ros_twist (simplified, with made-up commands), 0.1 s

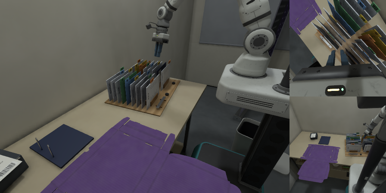R 546 67 276, 6 27 -96, 85 -52 -9, 17. Base. Camera 125 904 535, 45 -73 -51, -86 -51 -3

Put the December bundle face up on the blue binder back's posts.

twist: {linear: {x: 0.033, y: 0.104, z: -0.064}, angular: {x: 0.12, y: -0.12, z: 0.69}}
gripper: {position: 0.017}
cmd_vel: {linear: {x: 0.000, y: 0.000}, angular: {z: 0.00}}
